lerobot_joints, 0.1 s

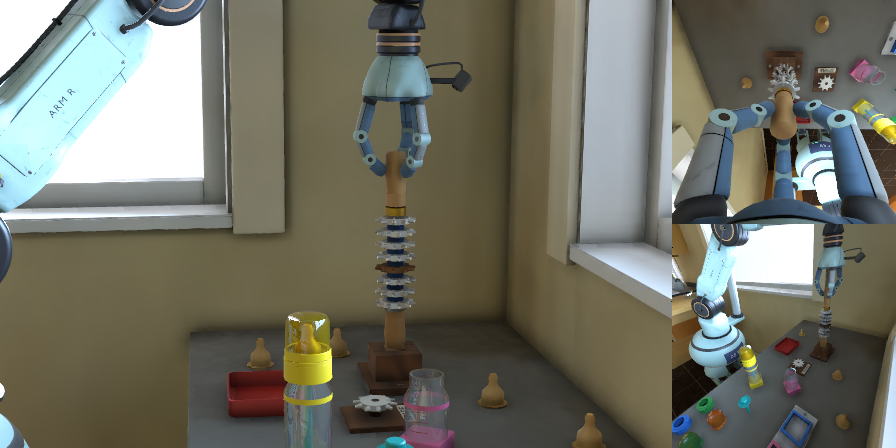R joints -18 25 59 -3 86 145, 534 164 1090, 0 0 -100, -61 -80 0, 26, tips 0 -21 147, 17 10 147, -19 10 146. Torso joints 200. Camera 77 -1182 1261, 26 95 -18, 96 -27 0
{"j1.pos": -17.7, "j2.pos": 25.4, "j3.pos": 58.7, "j4.pos": -2.9, "j5.pos": 86.1, "j6.pos": 145.0, "grip.pos": 18, "thumb_x.pos": 0.0, "thumb_y.pos": -20.9, "thumb_z.pos": 146.6, "index_x.pos": 17.0, "index_y.pos": 10.5, "index_z.pos": 146.7, "middle_x.pos": -19.2, "middle_y.pos": 10.2, "middle_z.pos": 146.4, "t1.pos": 199.8}

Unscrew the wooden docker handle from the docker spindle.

{"j1.pos": -17.8, "j2.pos": 25.1, "j3.pos": 59.2, "j4.pos": -3.1, "j5.pos": 85.5, "j6.pos": 117.4, "grip.pos": 7, "thumb_x.pos": 0.0, "thumb_y.pos": -9.2, "thumb_z.pos": 141.8, "index_x.pos": 3.5, "index_y.pos": 1.5, "index_z.pos": 139.3, "middle_x.pos": -4.4, "middle_y.pos": 3.5, "middle_z.pos": 139.7, "t1.pos": 199.9}
